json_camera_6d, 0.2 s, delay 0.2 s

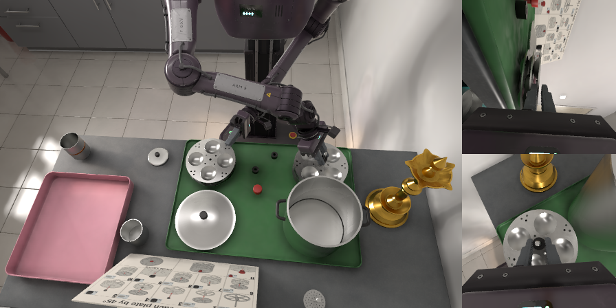R 302 12 980, 49 62 61, -52 77 -37, 23. L -8 -39 1101, -53 76 -38, -7 -48 -87, 8. Base. Camera 996, -7 -48 -88
{"right": {"position": [0.302, 0.012, 0.980], "rotation": [0.701, 0.127, -0.702, -0.515, 0.771, -0.375], "gripper": 0.023}, "left": {"position": [-0.008, -0.039, 1.101], "rotation": [0.847, 0.435, -0.307, -0.070, -0.481, -0.874], "gripper": 0.008}, "base": [0.000, 0.000, 0.000]}

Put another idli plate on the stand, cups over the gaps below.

{"right": {"position": [0.304, 0.026, 1.006], "rotation": [0.700, 0.125, -0.703, -0.515, 0.771, -0.375], "gripper": 0.012}, "left": {"position": [-0.014, -0.031, 1.097], "rotation": [0.847, 0.435, -0.307, -0.070, -0.481, -0.874], "gripper": 0.009}, "base": [0.000, 0.000, 0.000]}
